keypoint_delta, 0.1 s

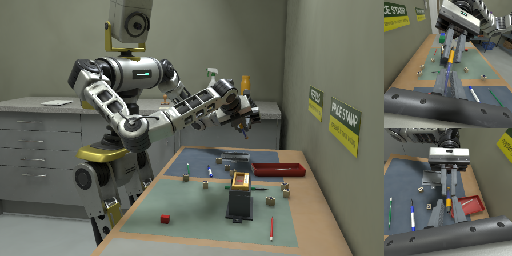R 166 228 1199, 33 61 72, 92 -39 -9, 20. L 184 250 1240, -20 27 -94, -94 20 26, 13. Base. Camera 1262, 0 20 98, 100 0 0

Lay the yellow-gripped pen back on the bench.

R500500500508511487492489514 L500500500512498497488503503
